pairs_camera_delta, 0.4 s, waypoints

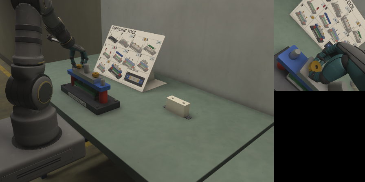R -270 -121 1152, -3 92 39, 72 -25 65, 23, tips 13 21 104, 20 57 106, 5 57 105. Base. Camera 500, 2 -92 -40

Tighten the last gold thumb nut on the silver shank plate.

position x=-1 y=+0 z=+0 rotation rx=-1.0 ry=+51.8 rz=+21.3 grip=-15 thumb thumb_x=+3 thumb_y=+12 thumb_z=-3 index index_x=-2 index_y=-11 index_z=-3 middle middle_x=+0 middle_y=-9 middle_z=-3 | base forward=+0 left=+0 turn_left=+0.0
